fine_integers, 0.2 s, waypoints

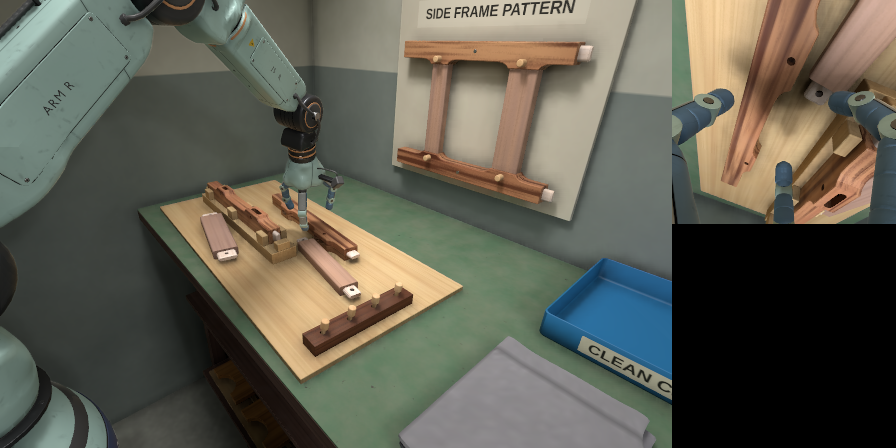R 569 160 90, 18 15 -97, -93 36 -12, 90, tips 0 -55 147, 44 25 146, -46 26 147. Base. Camera 24 -461 467, 64 62 -45, 69 -72 -1
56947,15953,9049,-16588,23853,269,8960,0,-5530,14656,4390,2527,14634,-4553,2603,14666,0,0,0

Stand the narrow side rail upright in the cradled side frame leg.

55180,11779,8930,-16947,24553,-40,7819,0,-4930,14656,3890,2227,14634,-4153,2403,14666,1,14,4
